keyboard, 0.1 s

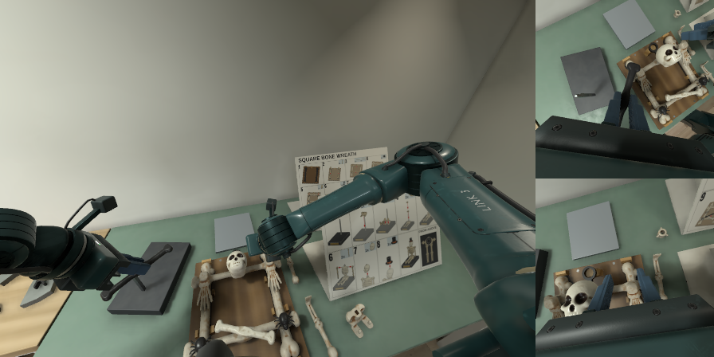R -7 452 332, -12 85 51, 97 -2 25, 42. L -272 361 214, 24 89 39, 86 -1 -51, 15. Base. Camera 570, 0 55 84, 100 0 0

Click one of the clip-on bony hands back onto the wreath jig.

R> d4 r1 s5 i2 j1 L> x15
